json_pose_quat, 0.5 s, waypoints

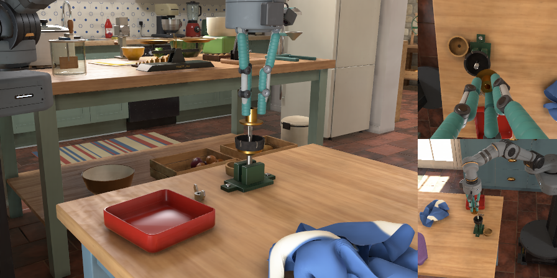R 606 310 161, -1 0 -100, 83 56 0, 20. Base. Camera 1077 -346 314, -64 73 -26, 75 66 0
{"arm": {"position": [0.606, 0.310, 0.161], "rotation": [0.002, -0.471, -0.882, 0.002], "gripper": 0.020}, "base": [0.000, 0.000, 0.000]}

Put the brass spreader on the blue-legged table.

{"arm": {"position": [0.659, 0.250, 0.091], "rotation": [0.004, -0.472, -0.881, 0.003], "gripper": 0.013}}
